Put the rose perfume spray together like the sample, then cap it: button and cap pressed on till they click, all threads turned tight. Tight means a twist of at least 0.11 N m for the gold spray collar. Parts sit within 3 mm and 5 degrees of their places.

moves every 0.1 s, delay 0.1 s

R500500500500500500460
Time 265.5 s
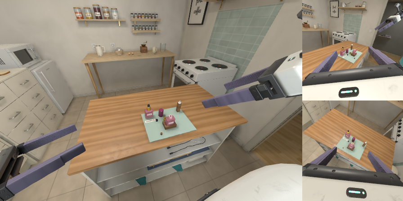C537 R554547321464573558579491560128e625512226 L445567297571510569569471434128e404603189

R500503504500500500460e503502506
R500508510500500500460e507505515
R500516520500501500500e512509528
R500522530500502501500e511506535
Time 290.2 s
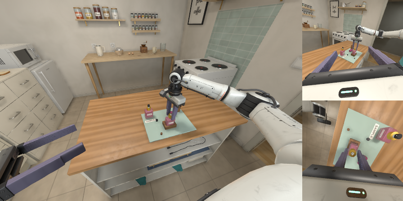C537 R530616362500600500435500576039e590556319 L445567297571510569569471434128e404603189

R500500500500446501500
R500500500500446500500
R500500500500447500500
R500500500500447500500
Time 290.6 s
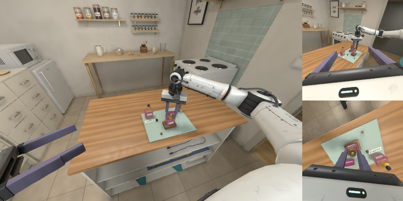C537 R530616362500600500401500516039e591555319 L445567297571510569569471434128e403603189

R500500500500448500500
R500500500500457500500
R500500500500469500500
R500500500500484500500
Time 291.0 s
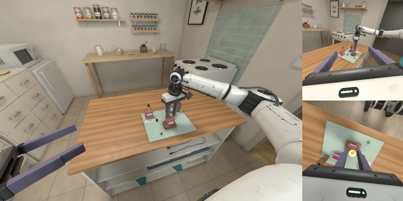C537 R530616362500600500416500445039e591554319 L445568297571510569569471434128e404603189

hold
hold
R500500500500500500461
hold
hold
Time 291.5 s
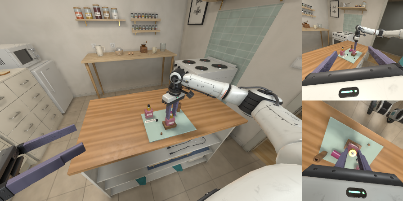C537 R530615362500600500419500441036e591554319 L445568297571510569569471434128e404603189

hold
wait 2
R500500500500501500500
R500501500500508500500
R500502500500518500500
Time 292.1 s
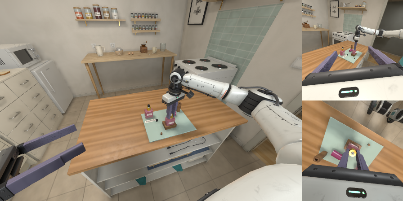C537 R530615362500600500419500442028e591554319 L445568297571510569569471434128e404603189

R500502500500533499500
R500502500500546499500
R500502500500551500500
R500502500500553500500
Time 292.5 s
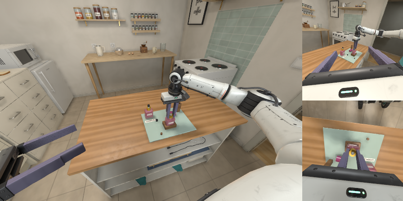C537 R530616362500600500400500494028e591555319 L445568297571510569569471434128e404603189

R500502500500553500500
R500502500500553500500
R500502500500553500500
R500502500500553500500
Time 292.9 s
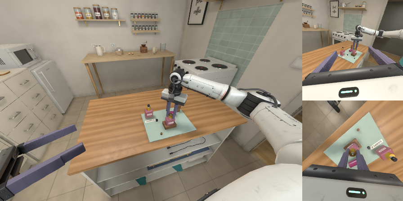C537 R530616362500600500419500559028e591556319 L445568297571510569569471434128e404603189

R500501500500553500500
R499501500500553500500
R499501500500553500500
R499501500500553500500
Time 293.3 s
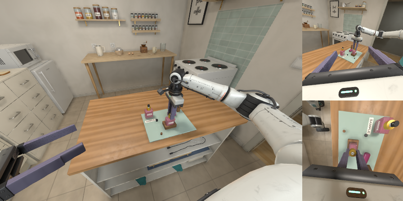C537 R530616362500600500495500600028e590558318 L445567297571510569569471434128e404603189

R499501500500553500500
R500501500500552500500
R500501500500552500500
R499501500500553500500
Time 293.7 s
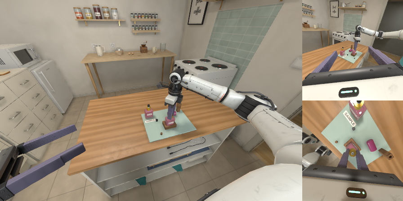C537 R530616362500600500560500580028e590559318 L445567297571510569569471434128e403603189

R499501500500553500500
R500501500500553500500
R500501500500553500500
R500501500500552500500
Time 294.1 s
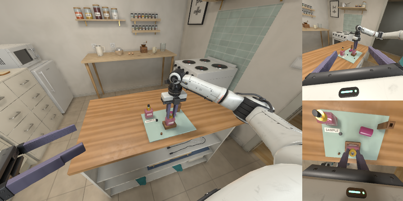C537 R530616362500600500599500513028e589561318 L445567297571510569569471434128e403603189

R500501501500552500500
R500501501500553500500
R500501500500553500500
R500501500500551500500
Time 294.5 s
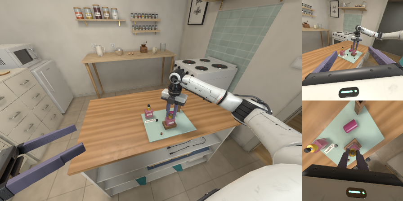C537 R530616362500600499572499431028e588564317 L445568297571510569569471434128e404603189

R500500500500542500500
R500500500500530500500
R500500500500516500500
hold
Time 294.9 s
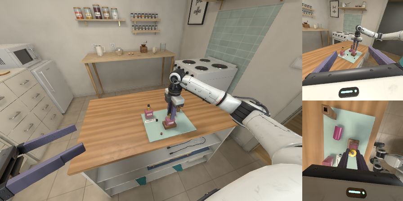C537 R530616362500600500528500404028e588565317 L445568297571510569569471434128e404603189

hold
R500500500500500500511
hold
hold
hold
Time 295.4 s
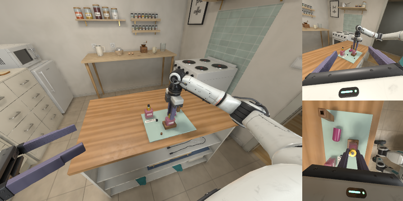C537 R530616362500600500523500403037e588565317 L445567297571510569569471434128e404603189

R500500500500499500500
R500500500500492500500
R500500500500482500500
R500500500500467500500
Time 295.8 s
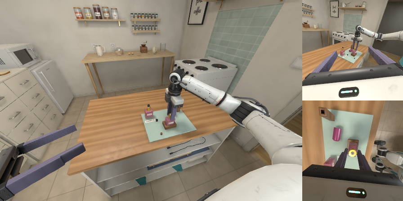C537 R530616362500600500532500405039e588565317 L445567297571510569569471434128e404603189

R501500501500454500500
R501500501500449500500
R500500500500448501500
R499500500500447500500
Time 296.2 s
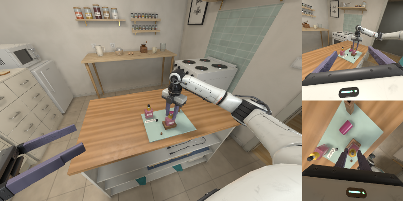C537 R530616362500600500578499438039e588563318 L445567297571510569569471434128e404603189

R500500500500447500500
R500500499500447500500
R500500500500448501500
R500500500500448500500
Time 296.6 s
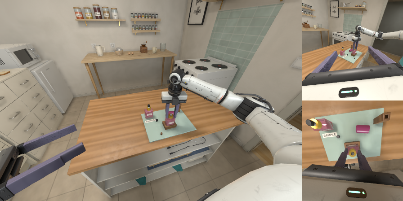C537 R530616362500600500599500513039e589561318 L445568297571510569569471434128e404603189

R500500500500447500500
R500500500500447500500
R500499500500447500500
R500500500500447500500
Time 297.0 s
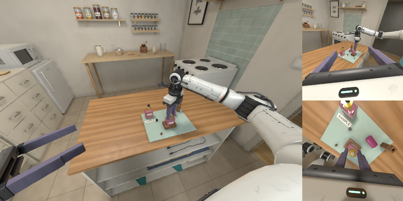C537 R530616362500600500561500579039e590559318 L445568297571510569569471434128e404603189

R500500500499448500500
R500500500499448500500
R499500500500447501500
R500500500500447501500
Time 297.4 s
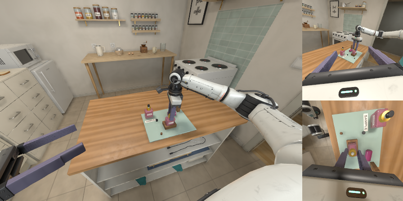C537 R530616362500600500486500599039e590558318 L445568297571510569569471434128e404603189

R501500500500447500500
R500500500500447500500
R500500500500448500500
R500500500500448500500
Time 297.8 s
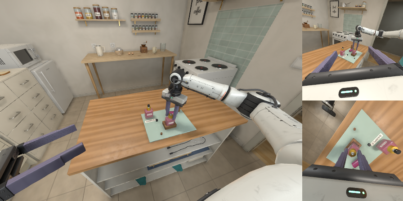C537 R530616362500600500419500559039e591556318 L445568297571510569569471434128e404603189

R500500500500447500500
R500500500500447500500
R500500500500449500500
R500500500500459500500
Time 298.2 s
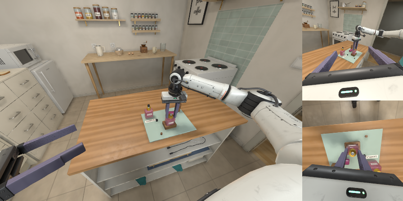C537 R530616362500600500403500475039e591555319 L445568297571510569569471434128e404603189

R500500501500470500500
R500500500500484500500
R500500500500495500500
hold
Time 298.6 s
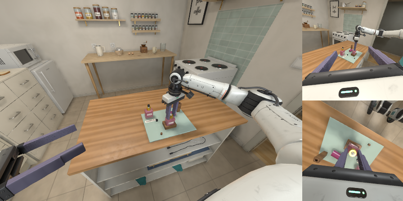C537 R530616362500600500419500441039e591554319 L445568297571510569569471434128e404603189

hold
R500500500500500500461
hold
hold
hold
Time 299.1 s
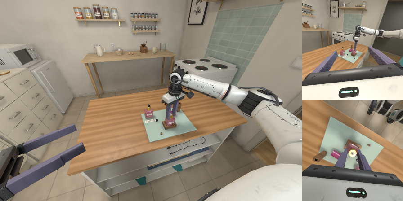C537 R530616362500600500419500441028e591554319 L445568297571510569569471434128e404603189

hold
hold
R500500500500501500500
R500501500500508500500
R500502500500518500500
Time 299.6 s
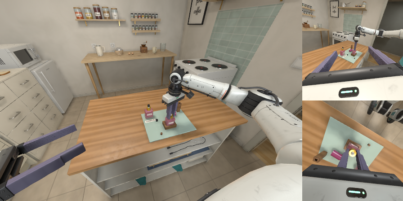C537 R530616362500600500418500443028e591554319 L445568297571510569569471434128e404603189

R500502500500533500500
R500502500500546500500
R500502500500551500500
R500502500500553500500
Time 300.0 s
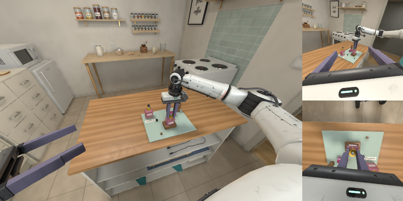C537 R530616362500600500400500493028e591555319 L445568297571510569569471434128e404603189

R500502500500553500500
R500502500500553500500
R500502500500553500500
R500501500500553500500
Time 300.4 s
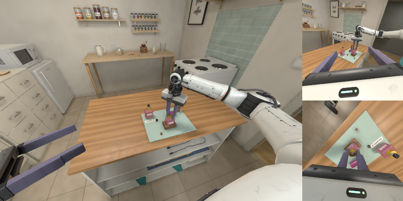C537 R530616362500600500425500566028e591557318 L445568297571510569569471434128e404603189

R500501500500553500500
R500501500500553500500
R500501500500553500500
R500501500500553500500
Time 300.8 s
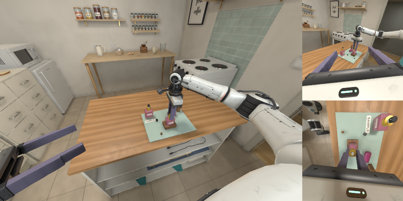C537 R530616362500600500495500600028e590558318 L445567297571510569569471434128e404603189

R500501500500553500500
R500501500500552500500
R500501500500552500500
R500501500500553500500
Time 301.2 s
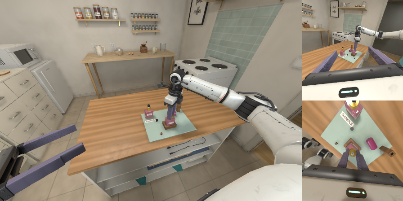C537 R530616362500600500567500574028e590560318 L445567297571510569569471434128e404603189

R500501500500553500500
R500501500500553500500e499501500
R500501501500553500500
R500501501500552500500
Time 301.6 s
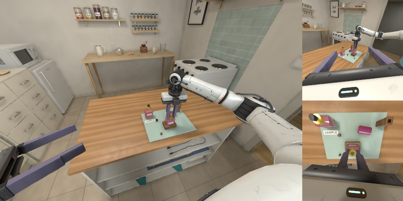C537 R530616362500600500600500503028e589561318 L445568297571510569569471434128e404603189

R500501501500552500500
R500501500500553500500
R500501500500553500500
R500501500500551500500
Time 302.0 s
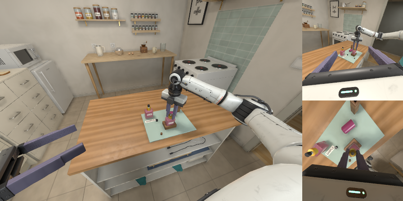C537 R530616362500600500566500425028e589564317 L445568297571510569569471434128e404603189

R500500500500542500500
R500500500500530500500
R500500500500516500500
hold
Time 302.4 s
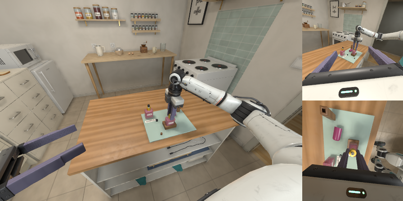C537 R530616362500600500526500403028e588565317 L445568297571510569569471434128e404603188

hold
R500500500500500500511
hold
hold
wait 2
